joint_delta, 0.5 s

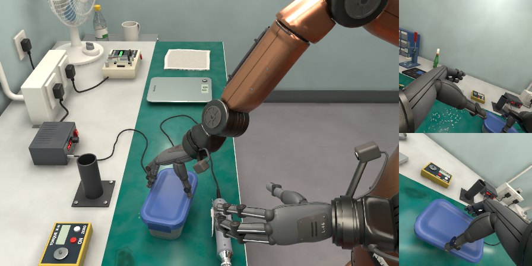R joints -23 62 -25 92 67 -11 -34, 617 -91 91, 7 16 -98, 93 -37 1, 81, tips 12 -10 103, 17 84 106, 3 85 105, -11 86 102. L joints 5 26 -4 145 -19 -67 57, 481 128 288, 60 -73 -33, -79 -60 -12, 81, tips 13 10 103, 18 -89 104, 3 -89 105, -11 -90 102. Torso joints 116. Camera 547 502 681, 0 -80 -60, -100 -1 0

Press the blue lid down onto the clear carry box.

R461524459492562498474487t500509501i500495499m500494500r500492500 L499500500500501500499500
